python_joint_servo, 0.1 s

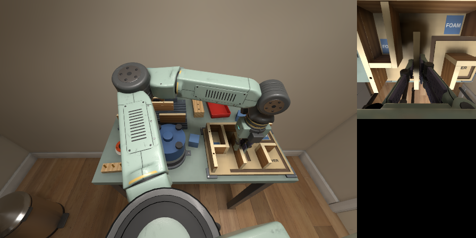R joints -9 102 83 126 77 89 -104, 446 -314 64, 0 0 -100, -23 -97 0, 11. Torso joints 615. Base. Head -14 49. Camera 232 -19 542, 64 -16 -75, -24 -97 0
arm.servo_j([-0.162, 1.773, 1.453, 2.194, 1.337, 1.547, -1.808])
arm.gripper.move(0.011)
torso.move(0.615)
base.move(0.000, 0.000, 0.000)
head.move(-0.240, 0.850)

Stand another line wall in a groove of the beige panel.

arm.servo_j([-0.161, 1.772, 1.455, 2.194, 1.339, 1.545, -1.809])
arm.gripper.move(0.026)
head.move(-0.239, 0.850)
